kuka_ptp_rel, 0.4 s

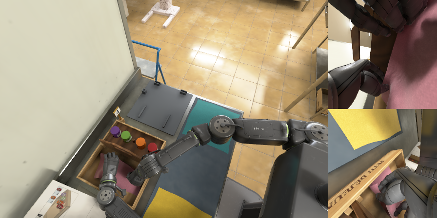R joints 86 -16 -96 45 77 -57 -40, 600 177 38, 51 -31 -80, -2 93 -37, 7, tips 12 30 104, 18 49 105, 3 49 105, -10 49 102, -23 51 92. L joints 65 27 -57 39 132 -44 -116, 747 189 38, 67 -25 -70, -13 89 -45, 8, tips 12 -29 104, 18 -50 105, 4 -50 105, -11 -49 102, -23 -51 92. Torso joints 696. Base. Camera 391 239 857, 29 -44 -85, -86 -51 -3

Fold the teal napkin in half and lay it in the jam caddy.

R: GRIP(17.7)
R: SET_thumb({thumb_x 0.9, thumb_y -3.6, thumb_z 0.0})
R: SET_index({index_x 0.0, index_y 3.2, index_z 0.1})
R: SET_middle({middle_x 0.0, middle_y 3.7, middle_z 0.0})
R: SET_ring({ring_x 0.0, ring_y 3.8, ring_z 0.0})
R: SET_little({little_x -0.1, little_y 2.6, little_z 0.0})
L: GRIP(17.2)
L: SET_thumb({thumb_x -0.1, thumb_y 2.6, thumb_z 0.0})
L: SET_index({index_x 0.0, index_y -2.7, index_z 0.0})
L: SET_middle({middle_x 0.0, middle_y -2.7, middle_z 0.0})
L: SET_ring({ring_x -0.2, ring_y -3.8, ring_z 0.0})
L: SET_little({little_x -0.1, little_y -2.7, little_z 0.0})
